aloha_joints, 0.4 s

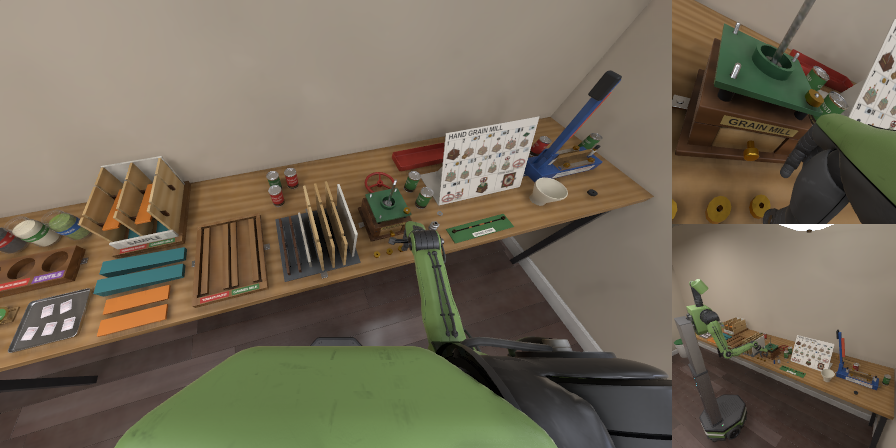R joints 3 11 91 -58 19, 504 -254 65, 0 0 -100, 96 -28 0, 23, tips 15 20 124, 15 73 126, 6 44 74, -10 40 66. Torso joints 922. Base. Head 0 58. Camera 121 0 803, 53 0 -85, 0 -100 0
[0.044, 0.196, 1.584, -1.012, 0.336, 0.24, 0.015, 0.020, 0.124, 0.015, 0.073, 0.126, 0.006, 0.044, 0.074, -0.010, 0.040, 0.066, 0.922, 0.000, 0.000, 0.000, 0.000, 1.011]

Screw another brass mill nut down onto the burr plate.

[0.048, 0.188, 1.502, -0.930, 0.321, 0.24, 0.015, 0.021, 0.124, 0.015, 0.073, 0.126, 0.006, 0.044, 0.074, -0.010, 0.040, 0.065, 0.922, 0.000, 0.000, 0.000, 0.000, 1.011]
